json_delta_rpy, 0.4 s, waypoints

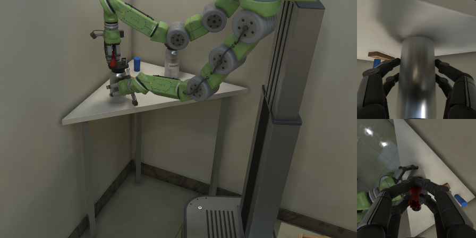R 597 -242 1036, 0 0 -100, 35 -94 0, 0, tips 19 -7 145, 18 0 144, -18 5 146, -18 -1 145. L 572 -248 885, 49 -69 -53, 82 57 0, 67, tips 18 43 146, 18 -40 147, -18 -40 147, -18 43 147. Base. Camera 359 1517 1942, -3 -82 -57, -100 0 6

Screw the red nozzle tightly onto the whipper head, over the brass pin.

{"right": {"position": {"x": 0.0, "y": -0.1, "z": 1.5}, "rotation": {"roll": 0.1, "pitch": 0.0, "yaw": 2.0}, "grip": 0.13, "thumb": {"thumb_x": -0.7, "thumb_y": -10.1, "thumb_z": 1.0}, "index": {"index_x": 0.0, "index_y": 17.5, "index_z": 3.0}, "middle": {"middle_x": 0.0, "middle_y": 12.4, "middle_z": 0.8}, "ring": {"ring_x": 0.0, "ring_y": -16.8, "ring_z": 1.7}}, "left": {"position": {"x": -0.3, "y": 0.3, "z": 0.0}, "rotation": {"roll": -0.3, "pitch": 0.1, "yaw": 0.2}, "grip": 0.41, "thumb": {"thumb_x": 0.5, "thumb_y": -18.1, "thumb_z": -2.7}, "index": {"index_x": 1.0, "index_y": 30.0, "index_z": -6.1}, "middle": {"middle_x": 1.0, "middle_y": 30.0, "middle_z": -7.0}, "ring": {"ring_x": 1.0, "ring_y": -33.0, "ring_z": -7.0}}, "base": {"forward": 0.0, "left": 0.1, "turn_left": 0.0}}
